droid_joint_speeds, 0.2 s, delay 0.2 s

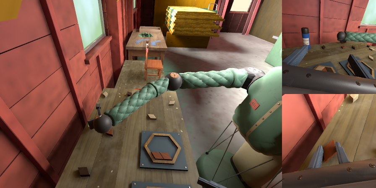R joints 91 -1 -101 41 -134 94 102, 1102 -38 29, 42 -69 -59, -86 -51 0, 34. L joints 4 69 16 126 -99 34 -5, 698 444 239, 85 -51 -11, -52 -84 -12, 110. Torso joints 516. Base. Camera 857 552 657, -4 -81 -59, -100 3 3

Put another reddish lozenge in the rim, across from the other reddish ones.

[0.17, 0.37, 0.03, 0.94, 0.01, 0.17, 0.13, 0.73, 0.00, 0.00, 0.00, 0.00, -0.01, 0.00, 0.01, 0.00, -0.001, 0.001, 0.000, 0.00]
